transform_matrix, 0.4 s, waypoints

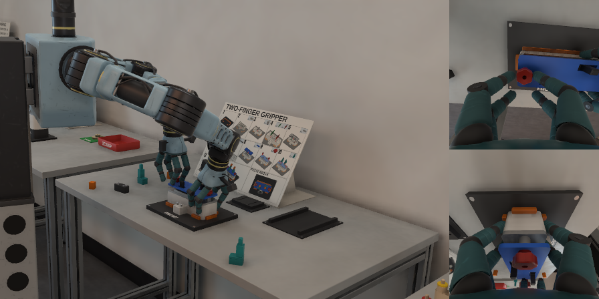R 408 -190 869, -10 33 -94, -95 -30 0, 52, tips 19 -33 131, 19 35 131, -19 35 131, -19 -33 131. L 349 -71 918, 0 0 -100, 37 -93 0, 26, tips 19 21 131, 19 -22 131, -19 -21 131, -19 21 131. Base. Camera -195 -1597 1422, 41 88 -25, 91 -42 4
right matrix: 0.287 -0.952 -0.103 0.408 -0.895 -0.305 0.326 -0.190 -0.342 -0.001 -0.940 0.869; gripper: 0.052; thumb: 0.019 -0.033 0.131; index: 0.019 0.035 0.131; middle: -0.019 0.035 0.131; ring: -0.019 -0.033 0.131
left matrix: 0.929 0.369 0.000 0.349 0.369 -0.929 0.004 -0.071 0.002 -0.004 -1.000 0.918; gripper: 0.026; thumb: 0.019 0.021 0.131; index: 0.019 -0.022 0.131; middle: -0.019 -0.021 0.131; ring: -0.019 0.021 0.131
base: 0.000 0.000 0.000

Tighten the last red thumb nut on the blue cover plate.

right matrix: 0.283 -0.954 -0.101 0.408 -0.896 -0.301 0.327 -0.190 -0.342 -0.002 -0.940 0.869; gripper: 0.037; thumb: 0.019 -0.014 0.126; index: 0.021 0.004 0.122; middle: -0.017 0.004 0.122; ring: -0.017 -0.003 0.122
left matrix: 0.984 0.181 -0.003 0.349 0.181 -0.984 0.002 -0.067 -0.003 -0.002 -1.000 0.919; gripper: 0.023; thumb: 0.019 0.019 0.131; index: 0.019 -0.020 0.131; middle: -0.019 -0.015 0.131; ring: -0.019 0.015 0.131
